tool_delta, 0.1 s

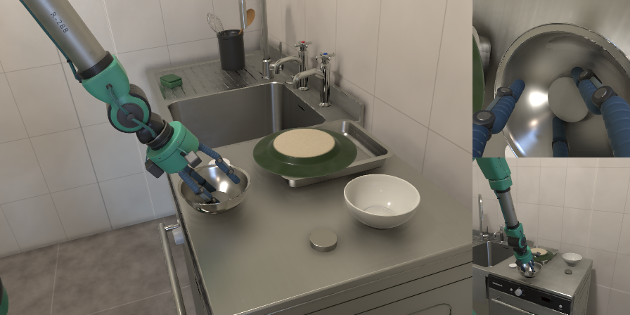R -87 555 824, 53 83 17, -13 28 -95, 69. Camera 1519, -5 49 87, 100 9 0

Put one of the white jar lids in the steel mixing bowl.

R500500500500500501510
